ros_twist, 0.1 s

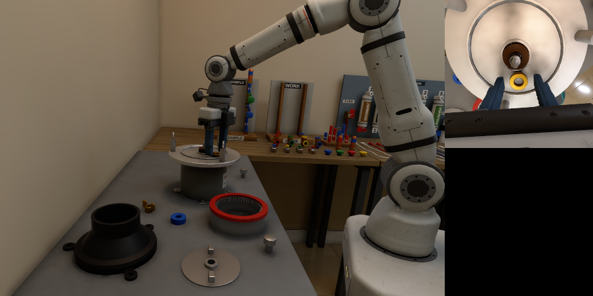R 549 -2 964, 0 0 -100, -32 -95 0, 47. Camera 268 748 1175, 32 -91 -25, -94 -34 6

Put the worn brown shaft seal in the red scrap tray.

twist: {linear: {x: 0.089, y: -0.028, z: 0.008}, angular: {x: 0.00, y: 0.00, z: 0.00}}
gripper: {position: 0.047}
